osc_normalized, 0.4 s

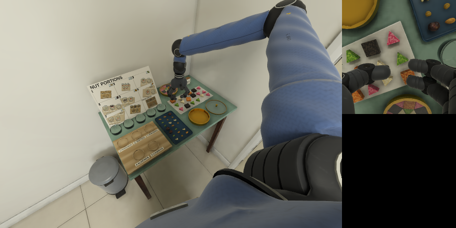R 762 -446 890, 0 0 -100, 32 95 0, 26, tips 0 -25 158, 15 24 160, -15 24 160. Base. Camera 127 -45 1539, 59 -32 -74, -47 -88 0

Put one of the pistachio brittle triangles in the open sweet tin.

[0.013, 0.005, -0.081, 0.000, 0.000, 0.000, 0.65, 0.000, 0.000, 0.000, 0.000, 0.000, 0.000, 0.000, 0.000, 0.000, 0.000, 0.000, 0.000]
